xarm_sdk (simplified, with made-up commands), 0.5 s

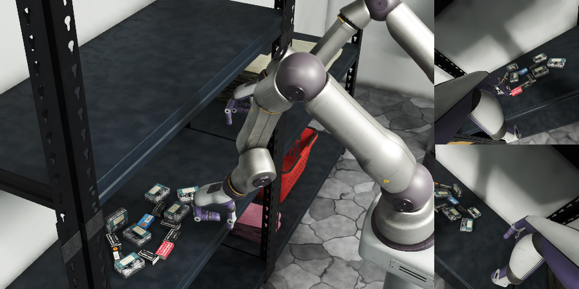R 615 0 815, 0 0 -100, 94 33 0, 45, tips 17 6 137, 27 97 139, 6 37 99, -11 31 89. L 434 381 769, 3 -7 -100, -93 -36 -1, 43, tips 17 -5 137, 26 -93 138, 6 -37 99, -11 -31 89. Camera -320 1315 1811, 52 -65 -56, -78 -62 0
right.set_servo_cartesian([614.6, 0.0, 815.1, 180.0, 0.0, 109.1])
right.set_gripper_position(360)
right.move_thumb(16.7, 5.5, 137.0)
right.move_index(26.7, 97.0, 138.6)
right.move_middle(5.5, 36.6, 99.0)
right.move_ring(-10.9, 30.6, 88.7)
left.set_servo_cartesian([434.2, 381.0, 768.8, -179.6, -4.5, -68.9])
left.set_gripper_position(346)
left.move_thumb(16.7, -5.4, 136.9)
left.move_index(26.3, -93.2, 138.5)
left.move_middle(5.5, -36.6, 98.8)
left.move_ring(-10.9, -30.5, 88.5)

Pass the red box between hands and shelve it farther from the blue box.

right.set_servo_cartesian([614.6, -0.1, 814.9, 180.0, 0.0, 109.1])
right.set_gripper_position(109)
right.move_thumb(17.7, 30.1, 135.0)
right.move_index(24.7, 72.1, 135.6)
right.move_middle(5.5, 34.6, 95.0)
right.move_ring(-10.9, 29.6, 84.7)
left.set_servo_cartesian([535.3, 411.9, 712.5, -180.5, -14.7, -63.7])
left.set_gripper_position(172)
left.move_thumb(16.7, -18.5, 137.0)
left.move_index(24.5, -77.3, 137.5)
left.move_middle(5.5, -35.6, 97.8)
left.move_ring(-10.9, -30.5, 87.5)
